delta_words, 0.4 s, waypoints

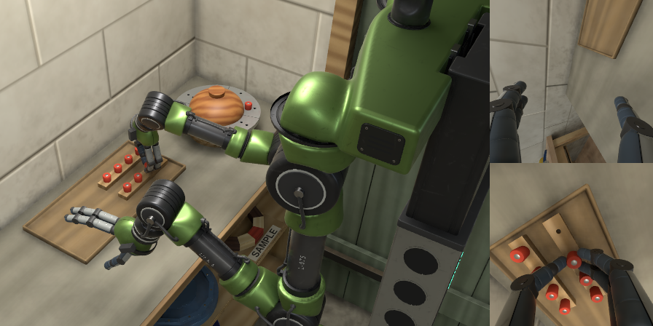R -217 1132 1293, 0 100 0, 57 0 -82, 14, tips 0 -14 146, 12 17 147, -12 16 147. L -278 1001 888, -84 46 28, 44 89 -15, 126, tips 0 75 145, 12 -74 147, -12 -74 147. Base. Camera 1180, 3 65 76, 100 -4 0

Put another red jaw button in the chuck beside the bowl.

R right 28 up 57 away 34 tipaway 0 close 13t500506498i500495499m500496499 L right 0 tipaway 0 B500500500
